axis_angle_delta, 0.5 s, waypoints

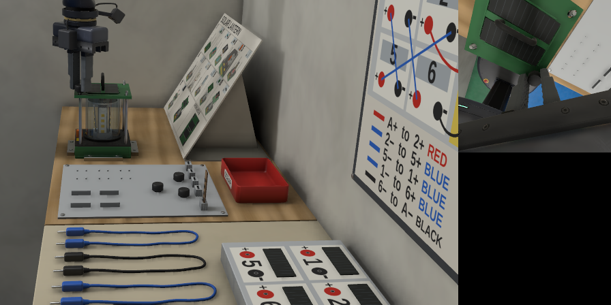R 394 -22 957, 0 -1 -100, 72 -69 1, 20. Base. Camera 425 -1413 1283, 19 93 -31, 98 -18 7

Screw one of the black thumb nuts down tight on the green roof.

position: 0.0 0.0 -0.1; rotation: 0.00 0.00 -1.00 66.4; gripper: 1.4
base: 0.0 0.0 0.0
